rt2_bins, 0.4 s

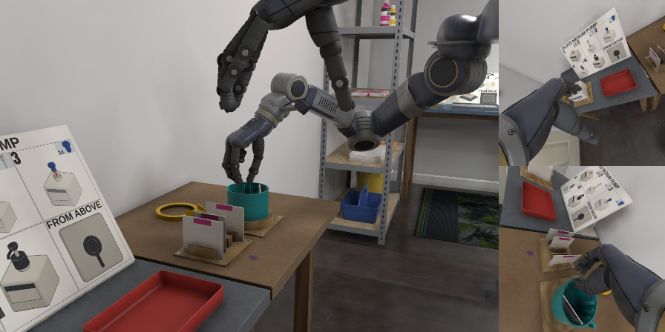R 539 -111 130, 4 6 -100, 81 59 7, 14, tips 15 32 125, 24 61 126, 7 61 125, -10 40 66, -21 39 60. L 416 375 355, 0 0 -100, -100 0 0, 96, tips 15 12 123, 21 -106 124, 4 -106 125, -13 -107 122, -28 -104 102. Base. Camera 389 835 399, 14 -96 -24, -99 -15 0

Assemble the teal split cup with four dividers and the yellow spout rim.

0 146 163 122 124 127 218 218 128 128 128 128 128 128 128 128 128 128 128 128 128 128 128 128 128 128 128 128 128 0 128 128 128 128 128 128 128 128 128 128 128 128 128 128 128 128 128 128
